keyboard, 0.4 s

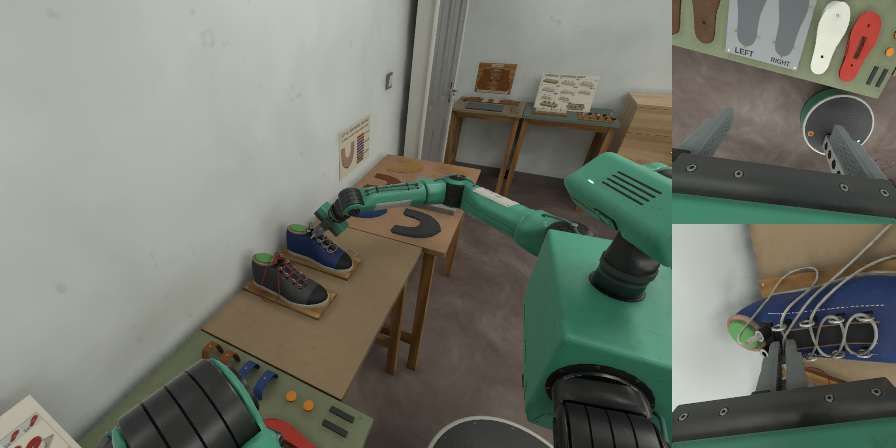R -82 690 1014, -57 77 29, 67 64 -37, 5. L -102 449 118, 0 100 0, 40 0 91, 110. Base. Camera 817, -1 54 84, 100 2 0

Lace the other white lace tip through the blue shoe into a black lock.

R> z10
